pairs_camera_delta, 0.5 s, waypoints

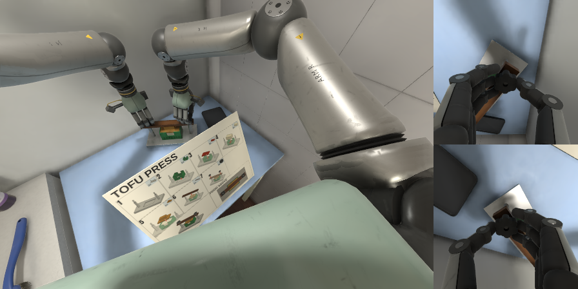R -132 -124 662, 0 57 82, -40 76 -52, 29, tips 0 -23 145, 23 19 146, 0 23 147, -23 17 146. L -322 -107 650, 0 56 83, -57 -68 46, 28, tips 0 23 145, 23 -18 146, 0 -23 147, -23 -18 146. Base. Camera 608, 0 -57 -82

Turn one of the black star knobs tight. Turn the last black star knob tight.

R: position x=+1 y=+1 z=+0 rotation rx=+0.3 ry=+34.3 rz=+50.1 grip=-15 thumb thumb_x=+0 thumb_y=+1 thumb_z=-1 index index_x=+0 index_y=+1 index_z=+0 middle middle_x=+0 middle_y=-4 middle_z=-1 ring ring_x=+0 ring_y=+3 ring_z=+0 | L: position x=+2 y=+1 z=+0 rotation rx=+0.0 ry=+34.4 rz=+50.7 grip=-15 thumb thumb_x=+0 thumb_y=-9 thumb_z=-3 index index_x=+0 index_y=+0 index_z=+0 middle middle_x=+0 middle_y=+6 middle_z=-2 ring ring_x=+0 ring_y=+1 ring_z=+0 | base forward=+0 left=+0 turn_left=+0.0
